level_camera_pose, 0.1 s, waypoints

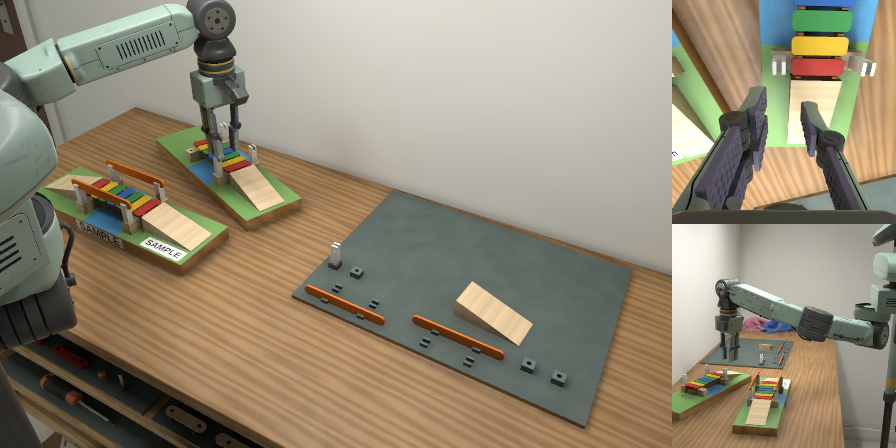R -201 558 1004, 0 100 1, 78 -1 63, 28. Base. Camera 693, 1 60 80, 100 -2 0
R450639501500600501578499563028 B500500500

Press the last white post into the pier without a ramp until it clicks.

R468641483500600500569500572028
